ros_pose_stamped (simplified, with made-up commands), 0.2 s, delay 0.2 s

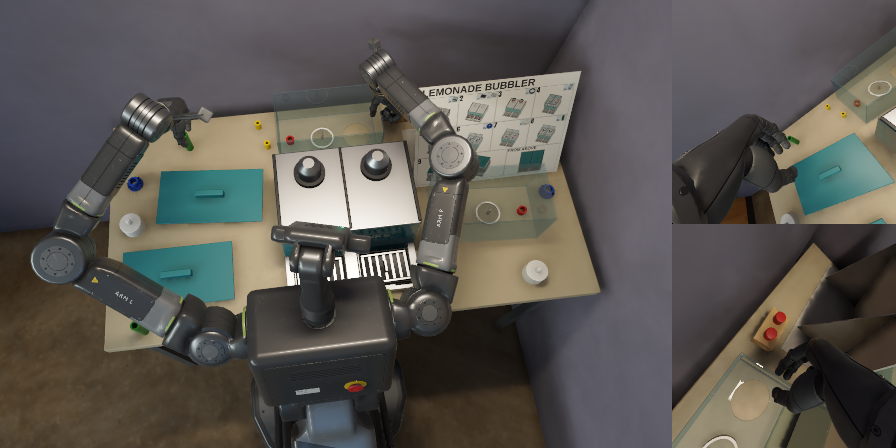R 680 -230 104, 0 38 -93, -1 -93 -38, 17, tips 15 30 125, 24 62 125, 6 63 125, -10 40 66, -21 39 60. L 547 257 312, -9 0 -100, -100 4 9, 28, tips 15 -25 125, 21 -68 125, 4 -68 125, -12 -68 122, -28 -71 109. Base. Camera -112 -1 1343, 36 -5 -93, -13 -99 1
right_pose: {position: {x: 0.6798, y: -0.2303, z: 0.1045}, orientation: {x: -0.982, y: 0.003, z: 0.000, w: 0.191}}
right_gripper: {position: 0.0171}
right_thumb: {thumb_x: 0.0150, thumb_y: 0.0304, thumb_z: 0.1246}
right_index: {index_x: 0.0238, index_y: 0.0615, index_z: 0.1254}
right_middle: {middle_x: 0.0061, middle_y: 0.0634, middle_z: 0.1255}
right_ring: {ring_x: -0.0099, ring_y: 0.0400, ring_z: 0.0661}
right_little: {little_x: -0.0210, little_y: 0.0392, little_z: 0.0600}
left_pose: {position: {x: 0.5468, y: 0.2572, z: 0.3120}, orientation: {x: 0.693, y: -0.719, z: -0.033, w: 0.031}}
left_gripper: {position: 0.0279}
left_thumb: {thumb_x: 0.0150, thumb_y: -0.0253, thumb_z: 0.1247}
left_index: {index_x: 0.0212, index_y: -0.0685, index_z: 0.1254}
left_middle: {middle_x: 0.0040, middle_y: -0.0679, middle_z: 0.1250}
left_ring: {ring_x: -0.0124, ring_y: -0.0684, ring_z: 0.1219}
left_little: {little_x: -0.0277, little_y: -0.0708, little_z: 0.1094}
base: {forward: 0.0000, left: 0.0000, turn_left: 0.000}

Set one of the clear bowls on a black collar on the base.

right_pose: {position: {x: 0.6797, y: -0.2306, z: 0.1044}, orientation: {x: -0.982, y: 0.004, z: 0.000, w: 0.191}}
right_gripper: {position: 0.0016}
right_thumb: {thumb_x: 0.0151, thumb_y: 0.0386, thumb_z: 0.1246}
right_index: {index_x: 0.0238, index_y: 0.0546, index_z: 0.1255}
right_middle: {middle_x: 0.0061, middle_y: 0.0548, middle_z: 0.1255}
right_ring: {ring_x: -0.0100, ring_y: 0.0399, ring_z: 0.0666}
right_little: {little_x: -0.0207, little_y: 0.0392, little_z: 0.0601}
left_pose: {position: {x: 0.5469, y: 0.2572, z: 0.3119}, orientation: {x: 0.693, y: -0.719, z: -0.034, w: 0.031}}
left_gripper: {position: 0.0280}
left_thumb: {thumb_x: 0.0151, thumb_y: -0.0256, thumb_z: 0.1247}
left_index: {index_x: 0.0214, index_y: -0.0681, index_z: 0.1254}
left_middle: {middle_x: 0.0041, middle_y: -0.0678, middle_z: 0.1250}
left_ring: {ring_x: -0.0124, ring_y: -0.0685, ring_z: 0.1218}
left_little: {little_x: -0.0276, little_y: -0.0703, little_z: 0.1093}
